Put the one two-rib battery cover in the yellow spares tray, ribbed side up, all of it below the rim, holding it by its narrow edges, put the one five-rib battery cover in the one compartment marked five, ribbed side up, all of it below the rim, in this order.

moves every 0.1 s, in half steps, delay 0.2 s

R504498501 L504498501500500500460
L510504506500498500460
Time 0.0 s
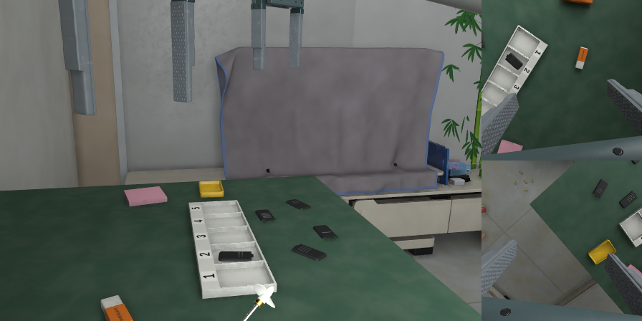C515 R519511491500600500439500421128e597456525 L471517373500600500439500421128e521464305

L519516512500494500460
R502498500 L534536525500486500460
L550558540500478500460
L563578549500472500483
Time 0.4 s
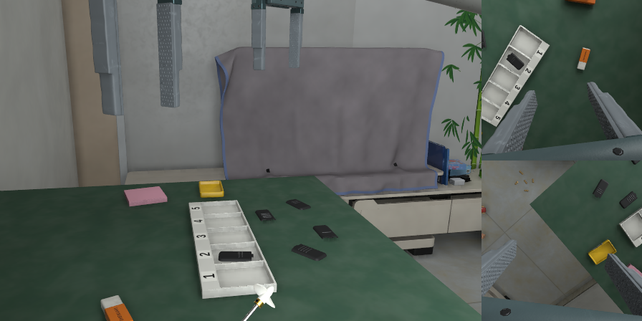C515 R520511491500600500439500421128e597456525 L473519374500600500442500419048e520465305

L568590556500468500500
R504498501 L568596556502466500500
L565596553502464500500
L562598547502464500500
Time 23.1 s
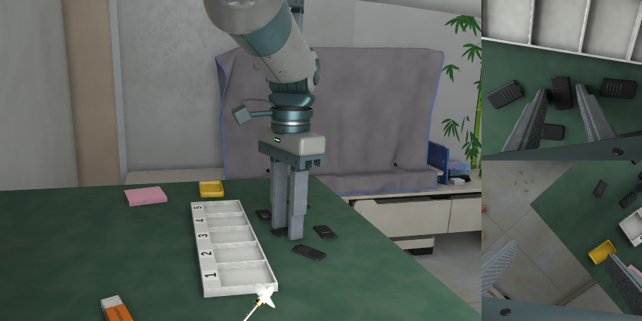C515 R520511491500600500439500421128e597455525 L520576420500600500455500589042e501475345

L502502500
L502502500500500500494
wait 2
L502474500
L500452502500498500500
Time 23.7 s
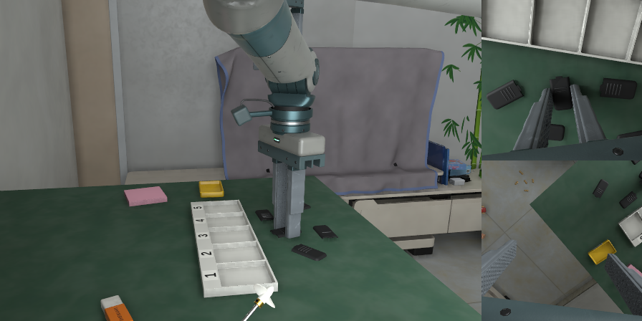C515 R520511491500600500439500421128e597455525 L520576420500600500455500589027e501475345

L493444514500490500500
L482454531500480500500
L464464559500462500500
L445466584500446500500e490476574
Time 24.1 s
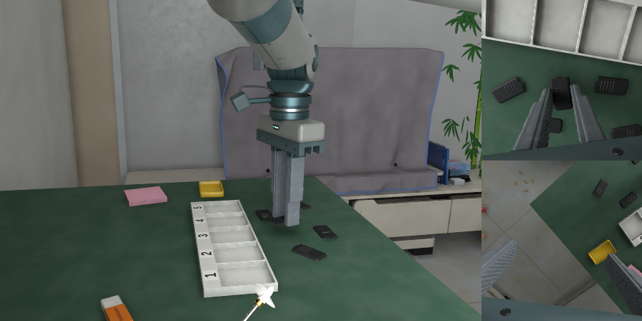C515 R520511491500600500439500421128e597455525 L518569423500600500449500586027e501472344

L431470604500432502500
L424472616500424502500
L423482620500420502500
L421490621500420502500e496504616
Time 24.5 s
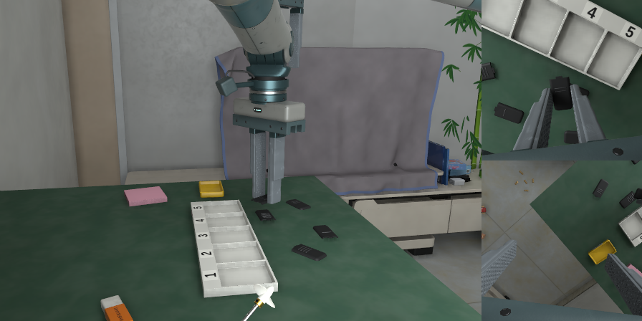C515 R519511491500600500439500421128e597455525 L508565437500600500424501565027e500469358

L421502621502420502500e500508619
L421512621502420502500
L423520614501424504500
L431524604501430504500
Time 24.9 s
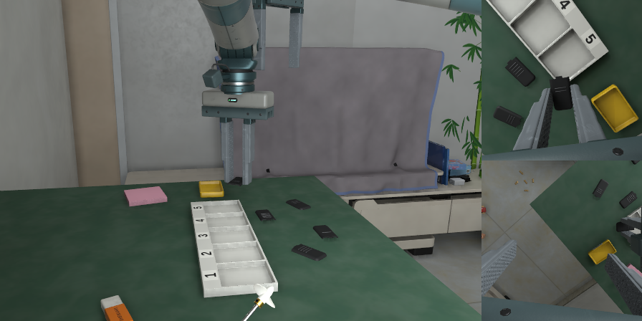C515 R519511491500600500439500421128e597455525 L494565459501600500402501520027e499469376

L447524582501446504500
L462520558503460503500
L478512532
hold
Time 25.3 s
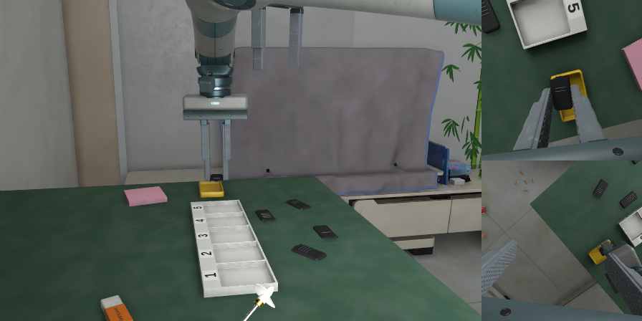C515 R519511491500600500439500421128e597455525 L485569472500600500400500492027e501474392

L499500504
L502498502500498500500
hold
hold
